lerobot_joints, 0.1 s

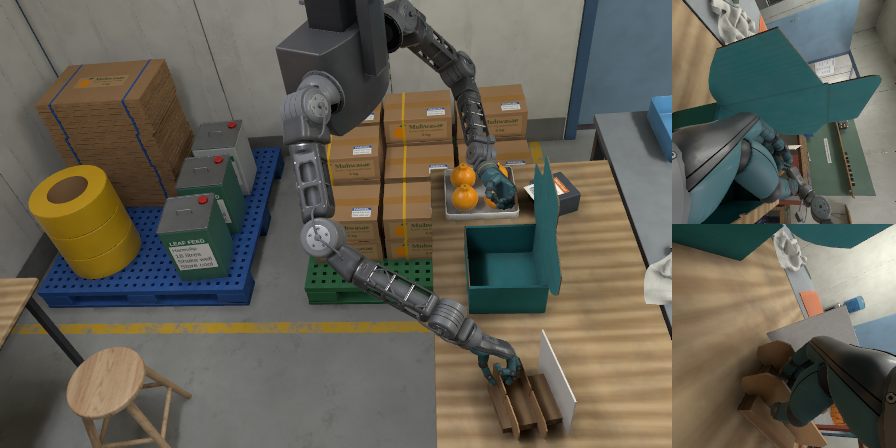R joints 27 41 -32 60 59 -30 -53, 647 -467 913, 30 -36 -88, 78 62 1, 20, tips 15 29 125, 24 65 126, 6 64 125, -10 40 66. L joints 24 37 -67 100 65 12 89, 471 -45 1085, 7 -97 24, -92 3 38, 20, tips 15 -29 125, 23 -64 125, 6 -64 125, -10 -40 66. Torso joints 542. Base. Camera 860 -1213 2227, -46 55 -69, 85 51 -15
{"right_j1.pos": 27.5, "right_j2.pos": 41.4, "right_j3.pos": -31.7, "right_j4.pos": 59.8, "right_j5.pos": 59.4, "right_j6.pos": -29.6, "right_j7.pos": -53.3, "right_grip.pos": 21, "right_thumb_x.pos": 15.1, "right_thumb_y.pos": 29.3, "right_thumb_z.pos": 124.5, "right_index_x.pos": 23.8, "right_index_y.pos": 64.7, "right_index_z.pos": 125.6, "right_middle_x.pos": 6.0, "right_middle_y.pos": 64.0, "right_middle_z.pos": 125.5, "right_ring_x.pos": -10.0, "right_ring_y.pos": 40.3, "right_ring_z.pos": 66.0, "left_j1.pos": 23.5, "left_j2.pos": 36.8, "left_j3.pos": -66.9, "left_j4.pos": 99.8, "left_j5.pos": 64.8, "left_j6.pos": 11.9, "left_j7.pos": 89.3, "left_grip.pos": 21, "left_thumb_x.pos": 15.2, "left_thumb_y.pos": -29.1, "left_thumb_z.pos": 124.6, "left_index_x.pos": 23.5, "left_index_y.pos": -64.0, "left_index_z.pos": 125.0, "left_middle_x.pos": 6.1, "left_middle_y.pos": -64.2, "left_middle_z.pos": 125.1, "left_ring_x.pos": -10.0, "left_ring_y.pos": -39.9, "left_ring_z.pos": 65.6, "t1.pos": 541.5, "forward.pos": 0.0, "left.pos": 0.0, "turn_left.pos": 0.0}

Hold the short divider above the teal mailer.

{"right_j1.pos": 27.5, "right_j2.pos": 41.4, "right_j3.pos": -31.7, "right_j4.pos": 59.7, "right_j5.pos": 59.4, "right_j6.pos": -29.6, "right_j7.pos": -53.3, "right_grip.pos": 21, "right_thumb_x.pos": 15.1, "right_thumb_y.pos": 29.6, "right_thumb_z.pos": 124.0, "right_index_x.pos": 23.7, "right_index_y.pos": 64.5, "right_index_z.pos": 125.2, "right_middle_x.pos": 6.0, "right_middle_y.pos": 63.4, "right_middle_z.pos": 125.0, "right_ring_x.pos": -10.1, "right_ring_y.pos": 39.9, "right_ring_z.pos": 66.5, "left_j1.pos": 23.7, "left_j2.pos": 36.8, "left_j3.pos": -67.1, "left_j4.pos": 99.7, "left_j5.pos": 64.7, "left_j6.pos": 12.1, "left_j7.pos": 89.4, "left_grip.pos": 21, "left_thumb_x.pos": 15.1, "left_thumb_y.pos": -29.6, "left_thumb_z.pos": 124.0, "left_index_x.pos": 24.0, "left_index_y.pos": -64.4, "left_index_z.pos": 124.8, "left_middle_x.pos": 6.8, "left_middle_y.pos": -64.0, "left_middle_z.pos": 125.5, "left_ring_x.pos": -10.1, "left_ring_y.pos": -39.9, "left_ring_z.pos": 65.5, "t1.pos": 541.5, "forward.pos": -0.1, "left.pos": -0.1, "turn_left.pos": 0.0}
